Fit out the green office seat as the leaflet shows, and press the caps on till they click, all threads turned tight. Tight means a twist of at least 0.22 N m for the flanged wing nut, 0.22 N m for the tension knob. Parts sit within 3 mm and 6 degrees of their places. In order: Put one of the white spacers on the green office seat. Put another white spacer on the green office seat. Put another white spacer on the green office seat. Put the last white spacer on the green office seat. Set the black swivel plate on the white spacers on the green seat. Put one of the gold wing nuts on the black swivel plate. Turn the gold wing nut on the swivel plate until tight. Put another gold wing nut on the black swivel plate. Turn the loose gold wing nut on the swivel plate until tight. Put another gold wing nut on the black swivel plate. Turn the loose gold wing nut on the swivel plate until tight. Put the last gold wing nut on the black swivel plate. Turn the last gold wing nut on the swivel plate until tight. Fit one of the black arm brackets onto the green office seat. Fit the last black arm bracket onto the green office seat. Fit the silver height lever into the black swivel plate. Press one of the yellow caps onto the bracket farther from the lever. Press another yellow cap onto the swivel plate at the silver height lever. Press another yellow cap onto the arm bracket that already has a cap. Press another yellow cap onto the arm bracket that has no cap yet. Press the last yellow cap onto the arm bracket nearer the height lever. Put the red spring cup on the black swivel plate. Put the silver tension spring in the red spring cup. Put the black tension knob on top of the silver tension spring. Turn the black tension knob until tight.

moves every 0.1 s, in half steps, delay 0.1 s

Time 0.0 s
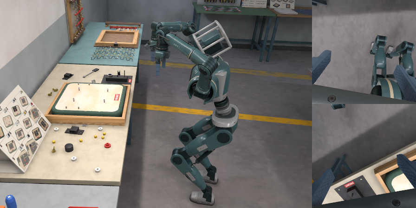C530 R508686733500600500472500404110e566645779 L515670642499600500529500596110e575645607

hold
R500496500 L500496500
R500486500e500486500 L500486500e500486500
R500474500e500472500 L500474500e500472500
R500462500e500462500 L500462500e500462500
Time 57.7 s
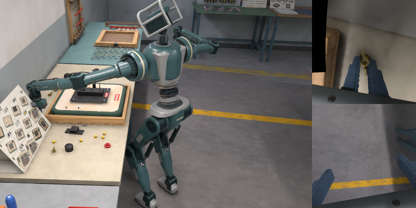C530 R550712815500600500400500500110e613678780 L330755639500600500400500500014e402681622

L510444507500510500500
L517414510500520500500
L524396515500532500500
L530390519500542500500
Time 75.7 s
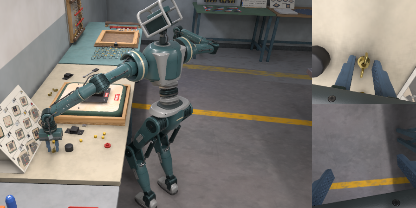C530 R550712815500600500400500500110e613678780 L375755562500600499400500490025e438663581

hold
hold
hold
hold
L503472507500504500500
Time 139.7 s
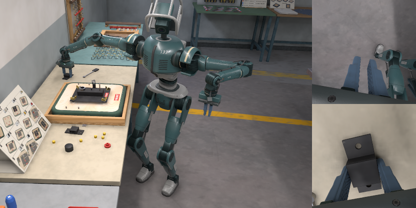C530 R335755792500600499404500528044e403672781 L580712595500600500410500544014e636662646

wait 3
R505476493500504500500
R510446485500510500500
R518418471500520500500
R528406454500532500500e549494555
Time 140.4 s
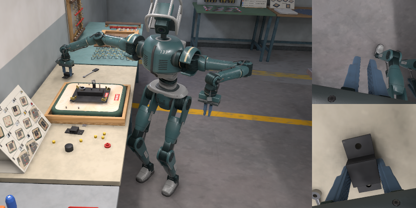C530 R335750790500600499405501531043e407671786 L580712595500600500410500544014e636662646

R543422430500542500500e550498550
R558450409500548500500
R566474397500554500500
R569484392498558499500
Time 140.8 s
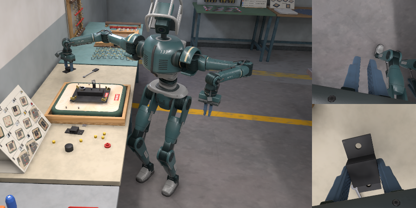C530 R346734774499600500421499561043e418669798 L580712595500600500410500544014e636662646

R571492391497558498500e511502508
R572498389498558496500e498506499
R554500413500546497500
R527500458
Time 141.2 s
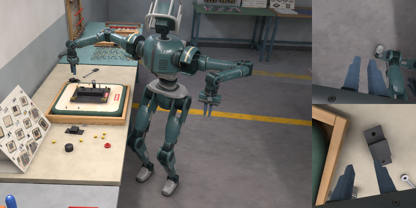C530 R359731754499600500449500586034e420670799 L580712595500600500410500544014e636662646

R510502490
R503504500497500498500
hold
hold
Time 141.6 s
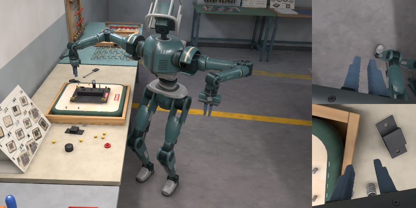C530 R362732749500600499457500590034e419669799 L580712595500600500410500544014e636662646

R488512516500492500524
R474528536500484500500
R462544557500470500500
R455554566500460500500
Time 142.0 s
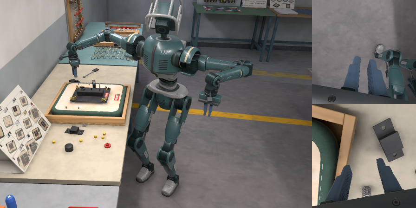C530 R359736754500600499450501587053e419669798 L580712595500600500410500544014e636662646

R461556558500468500500
R472552539500480503500e488508489
R486532520500490503500e492506494
Re497502498
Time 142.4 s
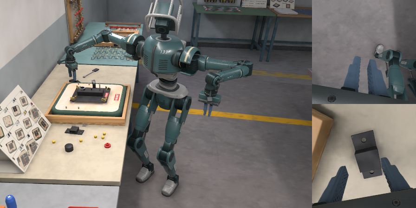C530 R352746764500600499434501575058e417670796 L580712595500600500410500544014e636662646

R500500500
R501500498500500500500
R500504500
R500518500
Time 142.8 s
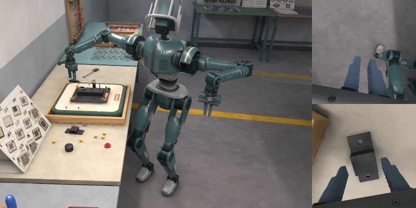C530 R351747765500600499433500574058e416670796 L580712595500600500410500544014e636663646

R502534501500502500500
R503538500
R500532500
R500518500
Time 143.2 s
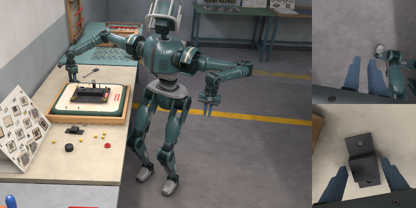C530 R352753765500600499433501575058e415670795 L580712595500600500410500544014e636663646

hold
hold
R500500500500500500476
R500500500
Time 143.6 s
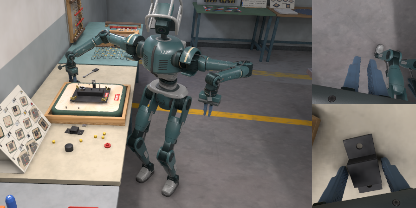C530 R352756765500600499433500575057e414670794 L580712595500600500410500544014e636663646

hold
hold
hold
hold
R503472495500504500500
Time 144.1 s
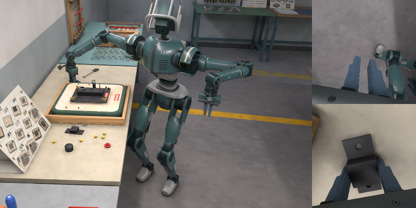C530 R352756765500600499433500575043e414670794 L580712595500600500410500544014e636663646

R507444490500508500500e522502518
R513416478500518500500e522502521
R521402463500528500500e519494518
R537414441500536500500e512492511
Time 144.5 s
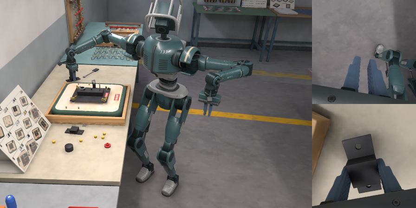C530 R353745762500600499439501579043e418670797 L580712595500600500410500544014e636662646

R554436418500542500500e503498502
R561462404498544499500e493498495
R565482399500546497500e482500484
R568492398500544497500e473500476
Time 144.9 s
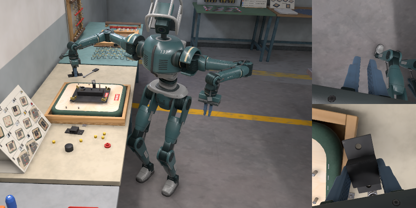C530 R363731747499600499464500593043e419669798 L580712595500600500410500544014e636662646

R565494399500538500500e468500470
R559496410500530500500e468500470
R548498426498522499500
R533504450498514499500
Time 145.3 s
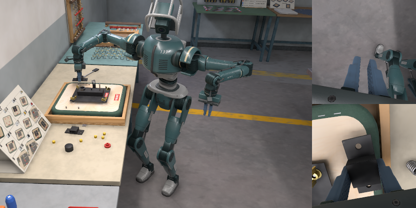C530 R379730724500600500494500600043e411669791 L580712595500600500410500544014e636662646

R520506468500508500500
R510504485500504500500
hold
hold
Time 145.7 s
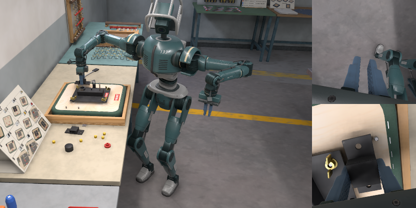C530 R382731718500600500499500600043e409669789 L580712595500600500410500544014e636662646

hold
R499502522
R499506539
R499508539498500499500
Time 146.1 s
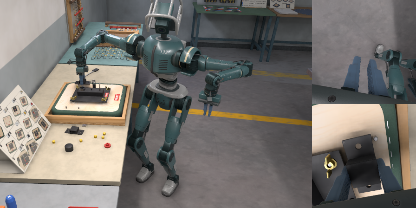C530 R382731721500600500499500600043e412669792 L580712595500600500410500544014e636662646

R501510526
R501512513
R499512504
R500516500
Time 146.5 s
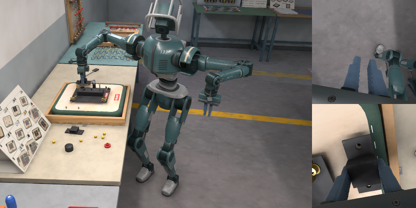C530 R382734726500600499499501600043e414669794 L580712595500600500410500544014e636662646

R500520500
R500518500
R500512500
hold
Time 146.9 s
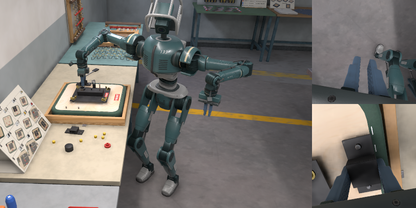C530 R382738726500600499499501600043e413668793 L580712595500600500410500544014e636662646

R500502500
hold
hold
R500498500
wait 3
R500500500500500500510
hold
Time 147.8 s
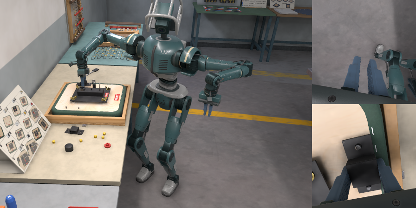C530 R382738726500600499499501600043e413668793 L580712595500600500410500544014e636662646

hold
hold
R500490500
R500462500
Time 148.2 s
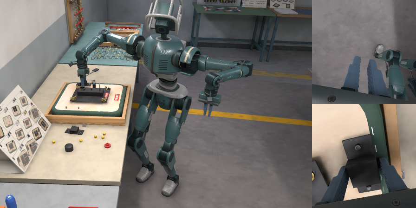C530 R382738726500600499499501600053e413668793 L580712595500600500410500544014e636662646

R502432494500500500504
R506414477
R514418453
R523442416500498500500
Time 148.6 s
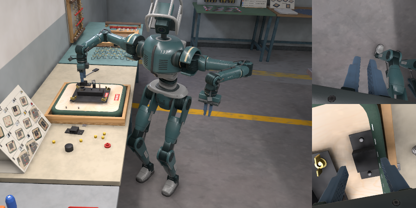C530 R383723723500600499499501600057e412668792 L580712595500600500410500544014e636662646

R531466387
R536486373501496498500
R537496372
R537500372500498500500
